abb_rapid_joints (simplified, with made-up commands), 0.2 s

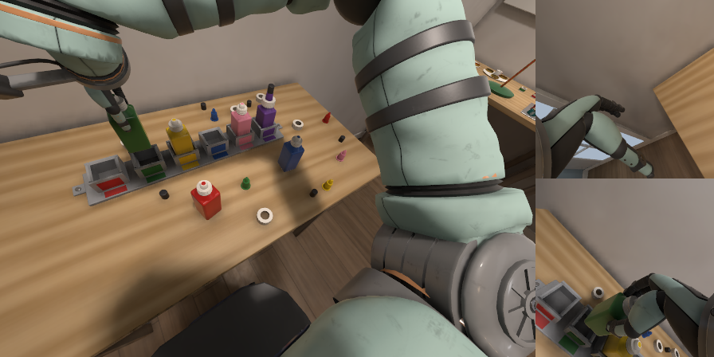R joints 135 46 -97 104 -125 85 -114, 563 -8 151, 0 -1 -100, 100 -2 0, 36, tips 13 14 105, 17 62 105, 3 62 106. L joints 117 115 -61 120 131 -112 88, 442 389 284, 0 0 -100, -95 -30 0, 81, tips 13 10 103, 18 -89 104, 3 -90 105. Torso joints 119. Base. Camera 217 -45 406, 38 -42 -83, -53 -83 17
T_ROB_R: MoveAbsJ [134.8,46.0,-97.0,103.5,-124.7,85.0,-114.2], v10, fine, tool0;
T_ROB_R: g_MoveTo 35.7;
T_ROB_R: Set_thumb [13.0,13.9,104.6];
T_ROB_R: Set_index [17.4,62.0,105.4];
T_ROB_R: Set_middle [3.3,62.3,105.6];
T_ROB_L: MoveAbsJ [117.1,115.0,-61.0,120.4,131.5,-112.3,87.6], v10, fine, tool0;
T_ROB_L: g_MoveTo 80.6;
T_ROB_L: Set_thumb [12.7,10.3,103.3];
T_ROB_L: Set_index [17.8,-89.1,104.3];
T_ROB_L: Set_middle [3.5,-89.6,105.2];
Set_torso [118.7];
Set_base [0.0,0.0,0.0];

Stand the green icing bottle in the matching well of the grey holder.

T_ROB_R: MoveAbsJ [132.7,45.4,-97.5,104.6,-126.7,83.4,-111.5], v100, fine, tool0;
T_ROB_R: g_MoveTo 21.1;
T_ROB_R: Set_thumb [14.2,35.7,99.6];
T_ROB_R: Set_index [17.0,48.5,102.5];
T_ROB_R: Set_middle [3.6,53.8,103.4];
T_ROB_L: MoveAbsJ [117.1,115.1,-61.0,120.4,131.5,-112.2,87.6], v10, fine, tool0;
Set_base [0.0,-0.1,0.0];
